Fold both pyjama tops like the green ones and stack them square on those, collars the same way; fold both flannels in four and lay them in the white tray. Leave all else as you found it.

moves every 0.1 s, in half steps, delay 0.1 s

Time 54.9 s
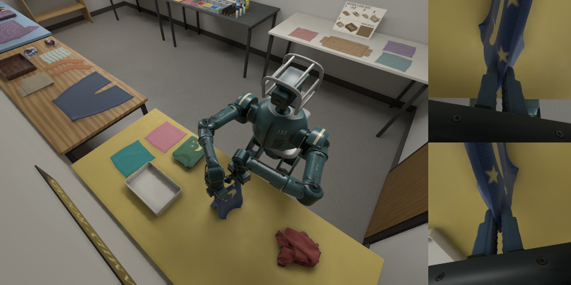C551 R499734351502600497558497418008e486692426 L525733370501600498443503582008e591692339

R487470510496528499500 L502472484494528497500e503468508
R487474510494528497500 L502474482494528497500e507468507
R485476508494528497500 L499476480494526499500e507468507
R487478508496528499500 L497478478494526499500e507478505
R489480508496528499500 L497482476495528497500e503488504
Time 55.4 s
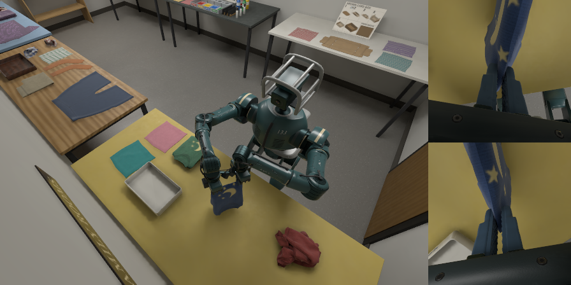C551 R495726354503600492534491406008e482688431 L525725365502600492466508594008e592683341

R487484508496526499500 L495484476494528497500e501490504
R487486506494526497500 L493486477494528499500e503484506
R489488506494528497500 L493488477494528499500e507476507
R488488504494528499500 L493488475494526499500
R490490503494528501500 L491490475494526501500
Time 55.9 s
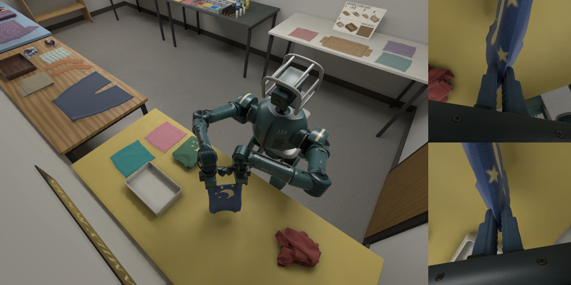C551 R492721356502599486509486401008e479686435 L524721358501599486491514599008e593678342

R490492503494528501500 L488492473492528501500
R490492503494528501500 L488492473492528501500
R492492503494528501500 L486492472492528501500
R492492501494528501500 L486492472494526501500
R492494501494526501500 L486494472494526501500
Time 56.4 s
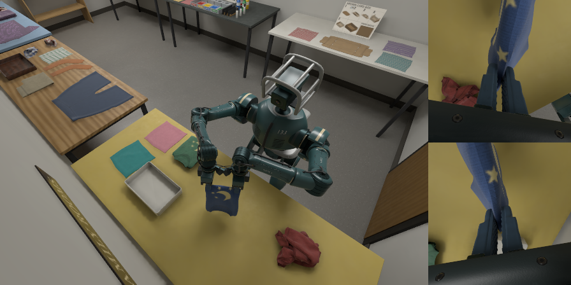C551 R489719356496598480483480404008e477685438 L521718351496598480517520597008e594678342

R492496501494526501500 L486496472492528501500
R492496501492528503500 L486498472492528503500
R494498501492528503500 L484498472492528503500
R494498499494528503500 L482498472493526505500
R494498499495526505500e503488504 L480498470493526505500e506500497
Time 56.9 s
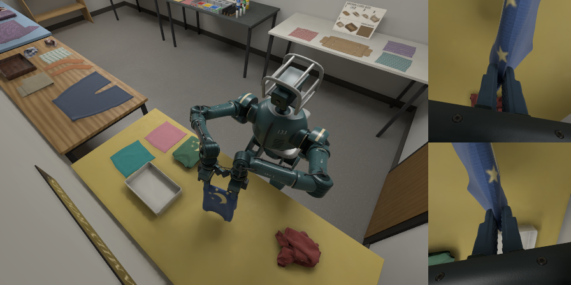C551 R487718357489596475460473413008e476684441 L517717343489596476540526588008e595679341

R495498497493526505500 L478498471493526505500
R495498497492526503500 L478498473492526503500
R495500497494522503500 L483500478494522503500
R497500496496516503500 L488500484496516503500
L493498491498508502500
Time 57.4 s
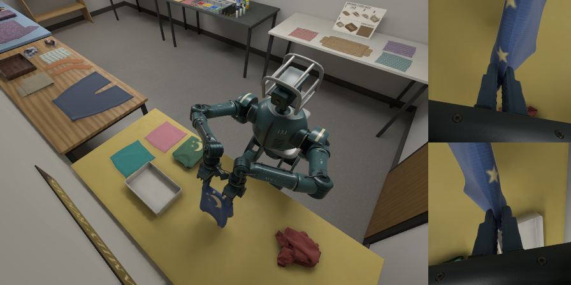C551 R486717356479594473441466426008e476682441 L511717336480594474559533574008e595681340

L498500498
hold
hold
hold
hold
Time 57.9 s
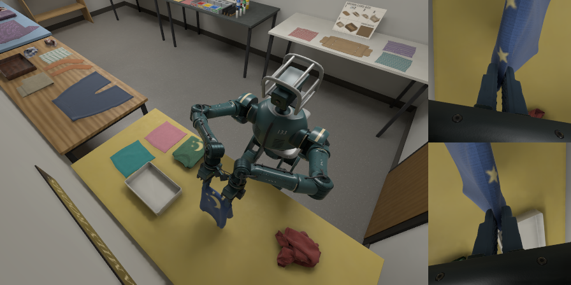C551 R486717356478594473439466428008e477682440 L510717335478594474561534572008e595681340

hold
hold
R500500500500502500500
hold
hold
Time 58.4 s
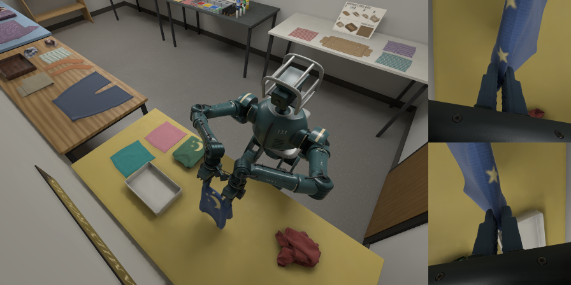C551 R486717356478594474439466429008e477682440 L510717335478594474561534572008e595681340

hold
hold
hold
hold
hold
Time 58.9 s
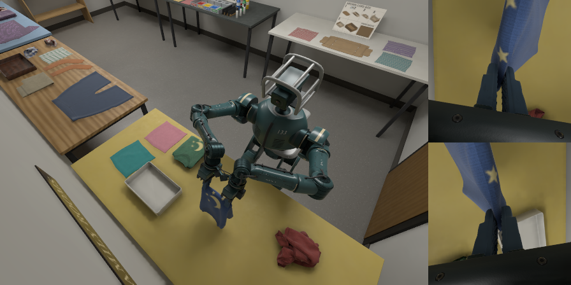C551 R486717356478594474439466429008e477682440 L510717335478594474561534572008e595681340

hold
hold
B500499500
B499496500
B498493500
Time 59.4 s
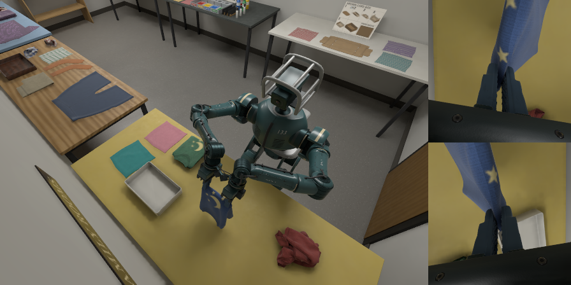C551 R486717356478594474439466429008e477682440 L510717335478594474561534572008e595681340

R498500502 B497490500
B496487500
B495483500
B494480500
B493477500
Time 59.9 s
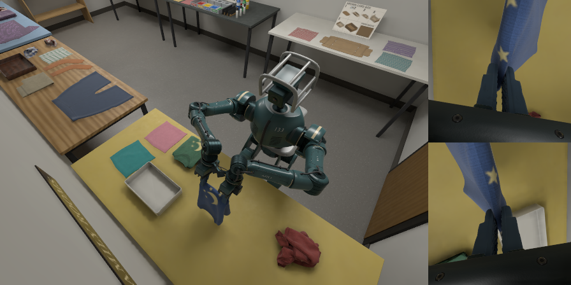C551 R482717361478594474439466429008e473682446 L507717340478594474561534572008e592681345

B493474500
B492472500
B491470500
B490468500
B490466500
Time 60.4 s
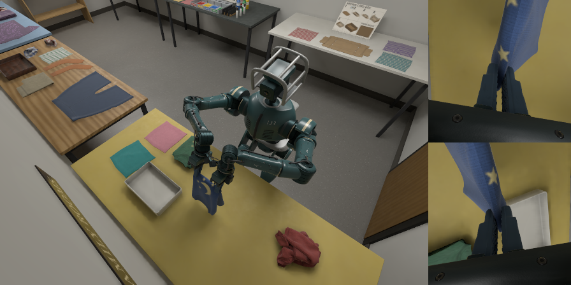C551 R474718374478594474439466429008e465682458 L499717353478594474561534572008e584681358

B490464500
B490463500
B489462500
B489461500
B488461500
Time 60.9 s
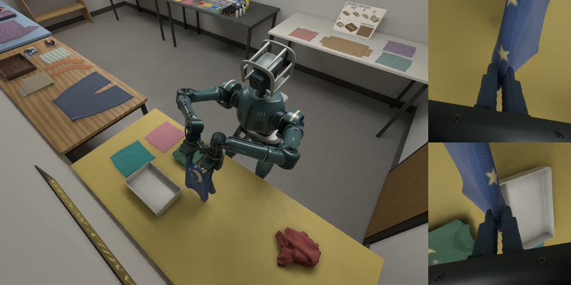C551 R463717391478594474439466429008e454682475 L487717370478594474561534572008e572681375

B488461500
B489461500
B489461500
B489463500
B490464500
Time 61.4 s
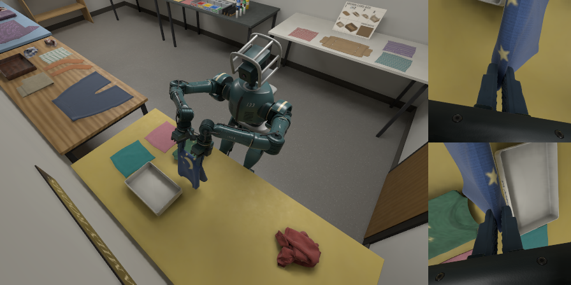C551 R450717409478594474439466429008e441682494 L475717388478594474561534572008e560681393

B490465500
B490467500
B491469500
B492471500
B493473500
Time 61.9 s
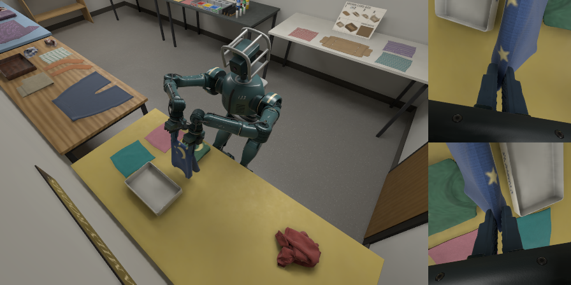C551 R440717426478594474439466429008e431682510 L465717405478594474561534572008e549681410

B493476500
B494479500
B494482500
B495485500
B497489500
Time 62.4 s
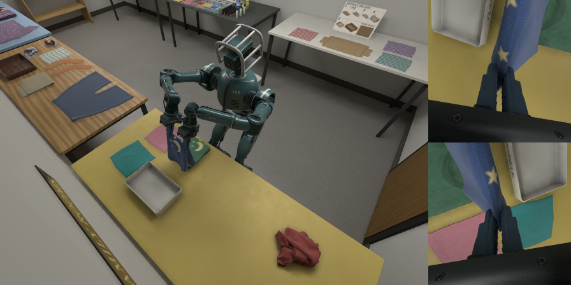C551 R433717436478594474439466429008e424682521 L457717416478594474561534572008e542681421

B498492500
B499495500
hold
hold
hold
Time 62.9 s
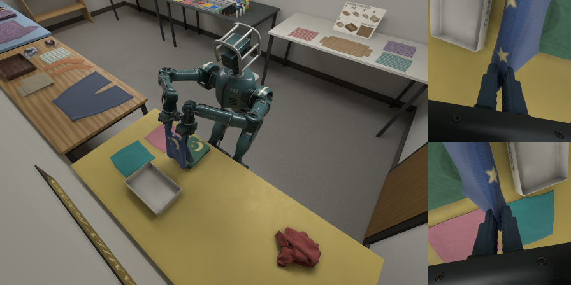C551 R430717440478594474439466429008e421682524 L455717419478594474561534572008e540681424

hold
hold
hold
R491504493 L493506493
R482510486498498500500 L484512488498498500500
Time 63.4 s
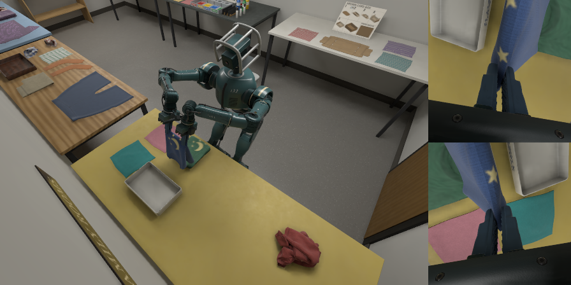C551 R430717439478594474439466429008e421682524 L455717419478594474561534572008e540681424

R475520481498496502500 L478520485498496502500
R475524479496496503500 L476524485496496503500
R484526484496496503500 L484528488496498503500
R491528495496498503500 L493528495496498503500
R501528506497498505500 L503530506497498505500
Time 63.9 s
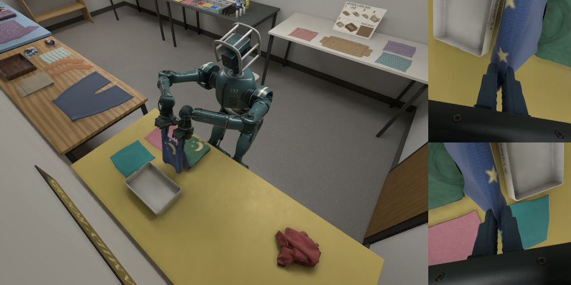C551 R425723435477593471442463427008e421685523 L450723415477593471558537572008e536684425

R510530515496500503500 L512530516
R517530522496500503500 L517530522496500503500
R520530526496500503500 L519530524
R517530524496500503500 L519530524496500503500
R517530522496502503500e488504518 L517530524496500503500e517502494
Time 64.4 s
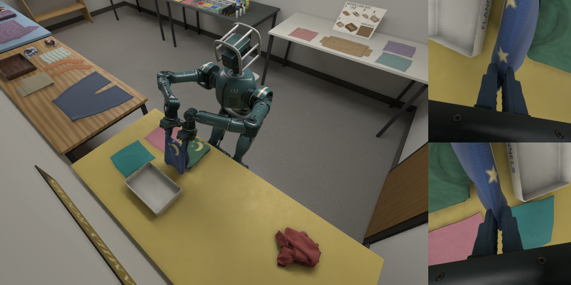C551 R429732440475591467444459428008e417689527 L454732420475591468557541572008e540687422

R517528522496502503500 L517528524496500503500
R517526524497500505500 L519526524496500503500
R519528524497500505500 L519526524497502505500
R519526524496500503500 L519526524497502505500
R519526524496500503500 L519526524496500503500
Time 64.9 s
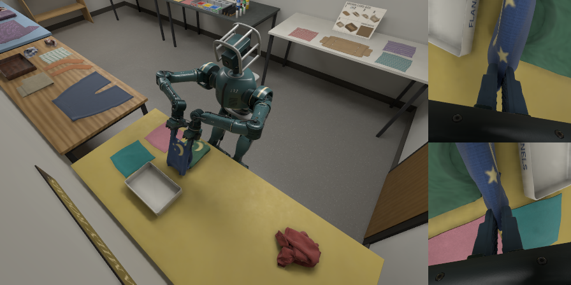C551 R434739446472589464445454430008e414691532 L459739426471589465556545570008e544689420

R517526524496500503500 L519526524496500503500
R517526524496500503500 L520526526494500503500
R520526526497500505500 L520526526494500503500
R520526526495500505500 L520526526496500503500
R519526524 L519526524496500503500
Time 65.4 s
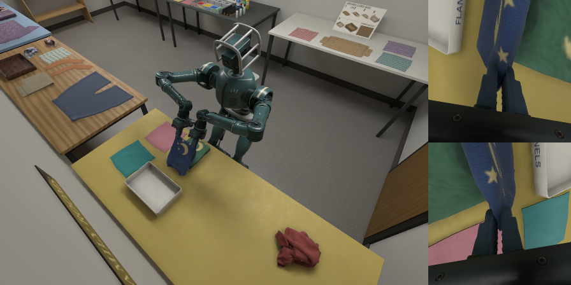C551 R439746453469587461446450432008e412694535 L464746433469587461554550568008e546691418

R519526524496500503500 L519526524497500505500
R517526524497500505500 L520526526497500505500
R517526524495500505500 L520526526496500503500
R519528524494500503500 L517526524494500503500e492506501
R519528524496500503500 L517526524494500503500e492504501
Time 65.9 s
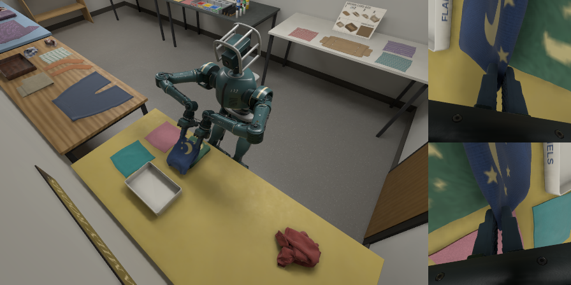C551 R444753460466584457448445434008e411697537 L469753440466584458552554566008e546695418

R517526524497500505500 L520526526496500503500
R517526524497500505500 L520526526497500505500
R519526524494502503500e503510494 L519526524497500505500
R519526524494502503500 L519526524494500503500
R520524526495500505500 L520526526494500503500
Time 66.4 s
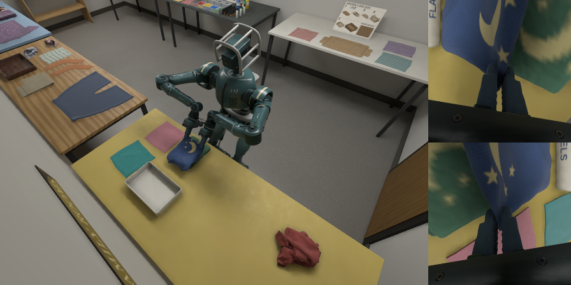C551 R449761466464581454449441437008e411701536 L475761446463581454550559564008e544698418

R520524526497500505500 L518524526496500503500
R520526526497500505500 L520524526496500503500
R522524525496500503500 L522522527496500503500
R520522526496500503500 L522520527496500503500
R517516522 L517516522496500503500
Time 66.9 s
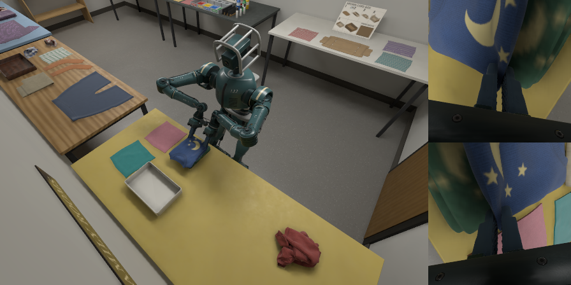C551 R455767473461578451451437439007e411706534 L480767453461578451549563561008e540703419

R512512515498500502500 L510512515
R507506507 L507508509
R503502504
hold
hold
R500502502 L500500500500502500500
